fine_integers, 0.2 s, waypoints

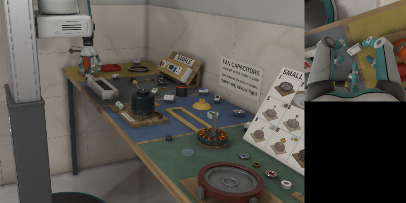R 315 503 55, 0 0 -100, 94 35 0, 66, tips 0 -41 147, 39 -13 147, 23 33 146, -24 33 146, -39 -13 146. Base. Camera -216 -1415 544, 42 85 -32, 90 -43 2
31517,50347,5531,17939,25771,-45,6558,0,-4128,14666,3931,-1251,14661,2335,3258,14645,-2450,3288,14632,-3884,-1285,14627,0,0,0

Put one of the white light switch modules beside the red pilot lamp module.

31590,50317,3608,17938,25781,163,6209,0,-3778,14666,3581,-1202,14661,2185,3058,14645,-2250,3088,14632,-3634,-1135,14627,1,1,0
